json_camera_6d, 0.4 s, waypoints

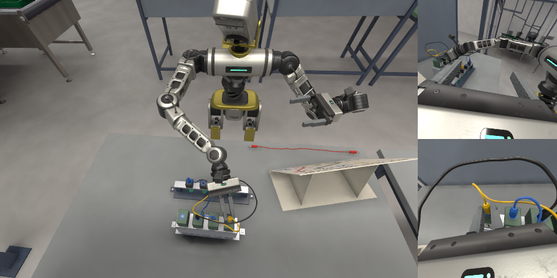R 67 258 634, 19 97 -15, -98 17 -10, 15. L 332 -99 689, -99 15 3, -10 -79 61, 110. Base. Camera 842, -5 -60 -80
{"right": {"position": [0.067, 0.258, 0.634], "rotation": [0.070, -0.170, -0.983, -0.980, 0.172, -0.100], "gripper": 0.015}, "left": {"position": [0.332, -0.099, 0.689], "rotation": [-0.115, -0.601, -0.791, -0.101, -0.785, 0.611], "gripper": 0.110}, "base": [0.000, 0.000, 0.000]}

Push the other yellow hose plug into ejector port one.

{"right": {"position": [0.069, 0.275, 0.655], "rotation": [0.072, -0.157, -0.985, -0.980, 0.172, -0.099], "gripper": 0.001}, "left": {"position": [0.331, -0.098, 0.689], "rotation": [-0.115, -0.600, -0.792, -0.101, -0.786, 0.610], "gripper": 0.110}, "base": [0.000, 0.000, 0.000]}
